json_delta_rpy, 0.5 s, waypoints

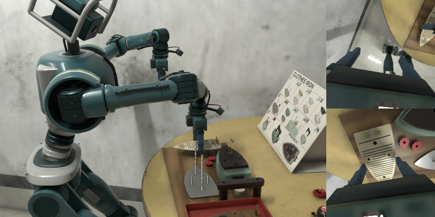R 453 61 834, 0 0 -100, 1 -100 0, 84. L 341 297 1009, 0 1 -100, 0 -100 -1, 110. Base. Camera 203 -1235 1467, 9 93 -35, 99 -10 -4

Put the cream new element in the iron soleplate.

{"right": {"position": {"x": 12.1, "y": -33.6, "z": 91.4}, "rotation": {"roll": -0.1, "pitch": 0.4, "yaw": -14.1}, "grip": 0.67}, "left": {"position": {"x": -0.3, "y": -0.1, "z": -0.3}, "rotation": {"roll": -0.3, "pitch": -0.1, "yaw": 0.0}}, "base": {"forward": -0.5, "left": 0.2, "turn_left": 0.0}}
